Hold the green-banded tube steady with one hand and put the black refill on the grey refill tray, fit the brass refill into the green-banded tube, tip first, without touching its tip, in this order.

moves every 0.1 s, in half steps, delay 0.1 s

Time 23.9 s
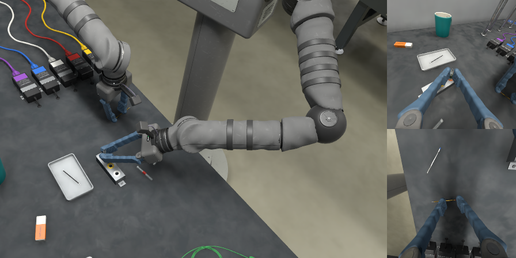C551 R482728440505600507441508420027e426640496 L477719396413550499499500600005e612659395

hold
R516516525
R520516531
R525518537
R530518541
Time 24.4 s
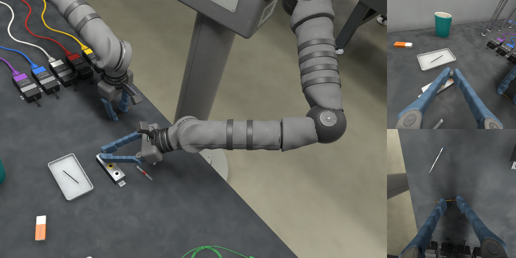C551 R483728441505600507441509419027e426640496 L477719395413550499499500600005e612659395

R532518546e499524508
R531518543
R532518546
R536518552
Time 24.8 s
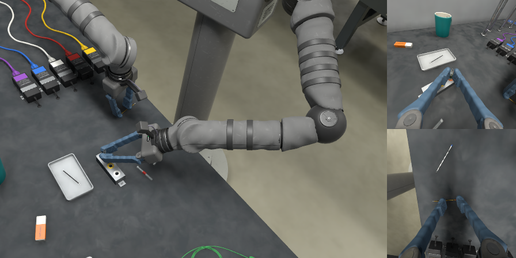C551 R486728444505600507441509420028e426641497 L477719395413550499499500600005e612659395

R499500497500500500500
hold
hold
hold
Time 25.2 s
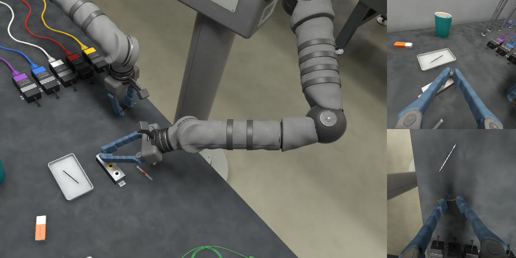C551 R487728446505600507441509419025e426641497 L477719396413550499499500600005e612659395

hold
R499494497
R499488497501502498500
R500488494507508494500
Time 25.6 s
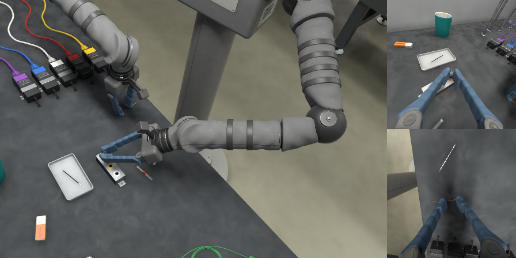C551 R487727445505600507441509419025e426641497 L477719396413550499499500600005e612659395

R503494491513512488500
R503504492515512488500
R501512496
R499518502
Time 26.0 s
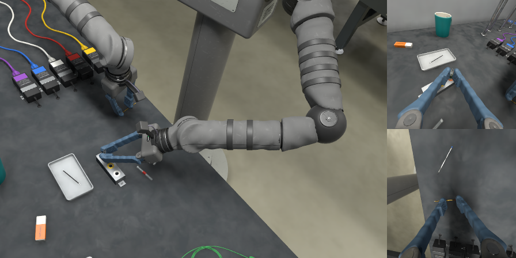C551 R487726444511599513438517424025e426642497 L477719396413550499499500600005e612659395

R500518506
R505516510
R509516516
R513516522
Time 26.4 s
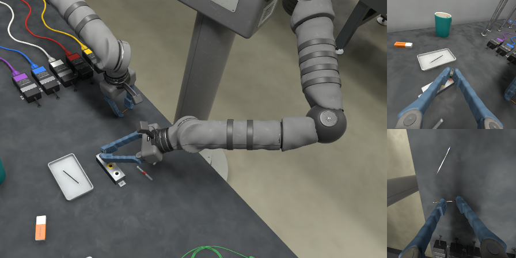C551 R487727444511599513437517424025e426642497 L477719396413550499499500600005e612659395

R517516528
R522516534
R525516535
R522516532
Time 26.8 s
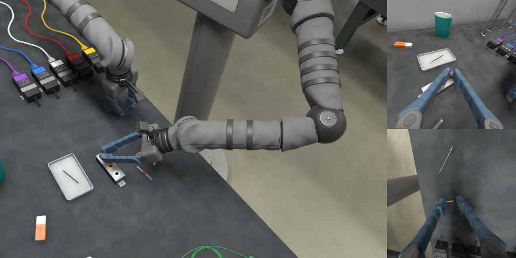C551 R488727446510599511437515424027e426643498 L477719396413550499499500600005e612659395

R525516535
R524516532
R527516536
R527516536
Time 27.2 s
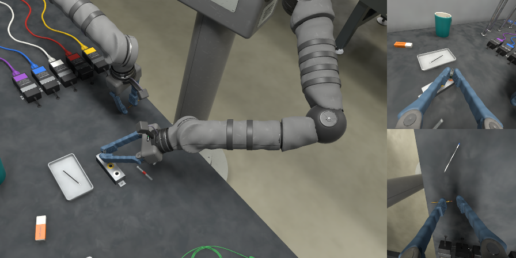C551 R490727449510599511436515424027e425643498 L477719395413550499499500600005e612659395

R528516534
R527516531
R525516531
R523516525
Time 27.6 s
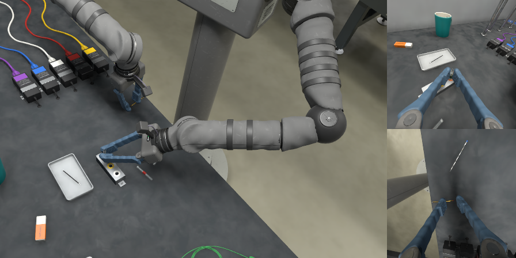C551 R492727452510599512436515424027e425643499 L477719395413550499499500600005e613659395

hold
hold
hold
R507510509
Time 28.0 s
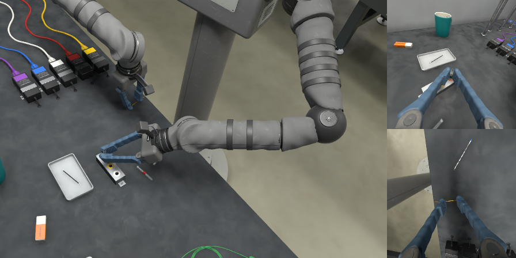C551 R493727453510599511436515425027e425644499 L477719395413550499499500600005e612659395

R503502503
R500494500
R497488497503500497500
R498488495502512501500
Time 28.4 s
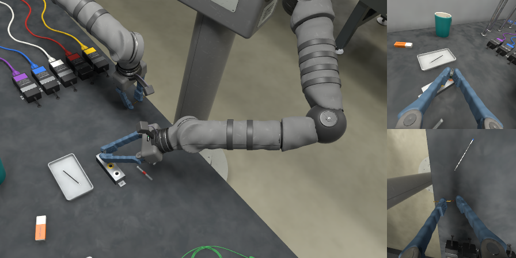C551 R493727453511598514437518424025e425643498 L477719396413550499499500600005e613659395

R499490497500526506500
R502496501498536510500
R505498504497542509500
R506500507497544509500
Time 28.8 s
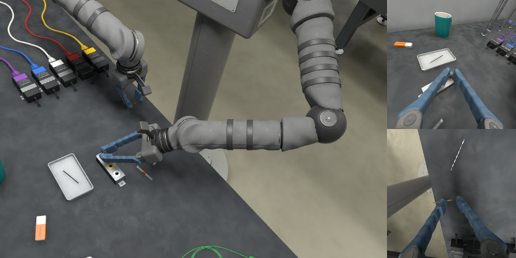C551 R494726453509599511425514436025e425644499 L477719396413550499499500600005e612659395

R508500507497546509500
R508502507496546511500
R508502507494546511500
R508502507495544509500
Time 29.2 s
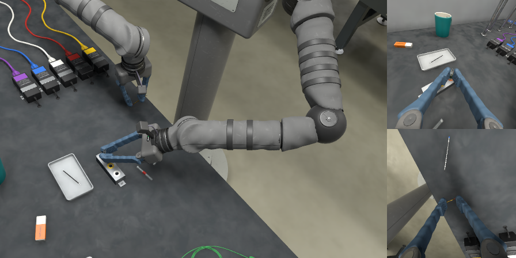C551 R495726454506600507410509456025e425646500 L477719396413550499499500600005e612659395

R507504509495546509500
R507504509495546509500
R506504507495546509500
R505504504493544506500
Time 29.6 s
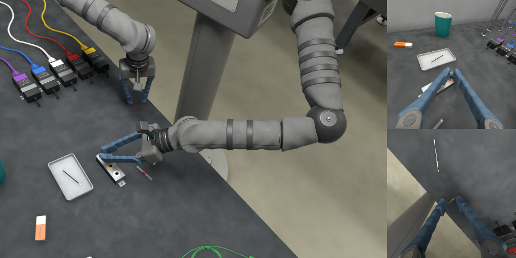C551 R496726456503600503402503480025e426649500 L477719396413550499499500600005e612659395

R504506501494540504500
R501510503497528503500
R499516502
R498524506
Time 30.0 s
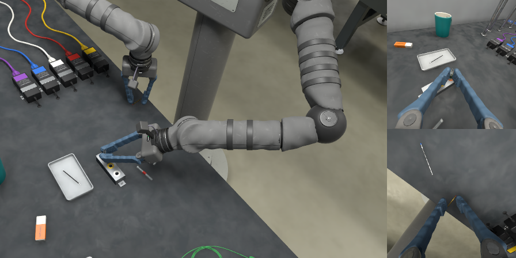C551 R496728456501600500400501498025e426652501 L477719396413550499499500600005e612659395

R497532509502500501500
R497530509502492501500
R497530509503484499500
R497530509503476499500
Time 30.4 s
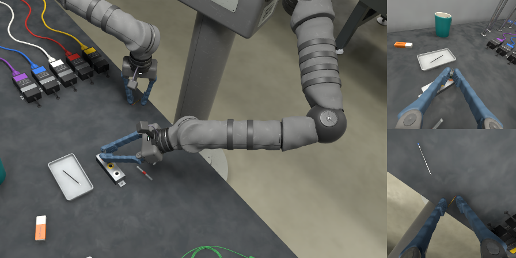C551 R496728456500600500400500496024e426652501 L477719396413550499499500600005e612660395

R497530508503472499500
R499530508503470499500
R500530506503468499500
R500530504503468499500
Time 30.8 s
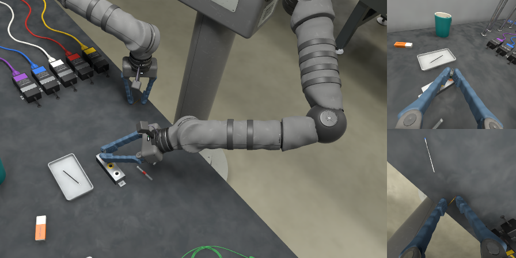C551 R496728456500600500401500483024e426650500 L477719396413550499499500600005e612660395

R501530503503470499500
R501530503503470499500
R502530501501470498500
R504530501501468498500
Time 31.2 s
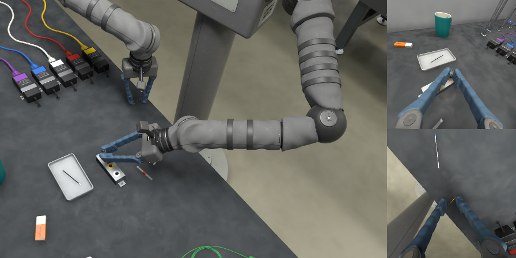C551 R496728456500600500405500469024e426648500 L477719396413550499499500600005e612659395

R504530501503468499500
R504530501503468499500
R504530501503470499500
R506530502503470499500
